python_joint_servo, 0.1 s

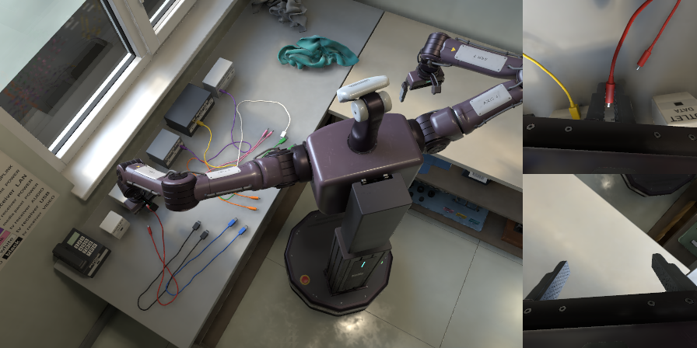R joints 2 120 4 135 -72 26 139, 329 -336 233, 0 0 -100, 0 100 0, 110. L joints 29 111 -71 77 -53 26 102, 200 717 90, 0 1 -100, -55 83 0, 11. Torso joints 707. Base. Camera -473 310 1561, 43 -2 -90, -21 -97 -8
right.servo_j([0.041, 2.097, 0.075, 2.348, -1.260, 0.447, 2.428])
right.gripper.move(0.110)
left.servo_j([0.505, 1.937, -1.247, 1.338, -0.926, 0.459, 1.777])
left.gripper.move(0.011)
torso.move(0.707)
base.move(0.000, 0.000, 0.000)

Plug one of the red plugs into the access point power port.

right.servo_j([0.044, 2.096, 0.073, 2.349, -1.260, 0.447, 2.428])
left.servo_j([0.551, 1.897, -1.150, 1.439, -1.019, 0.342, 2.005])
left.gripper.move(0.000)
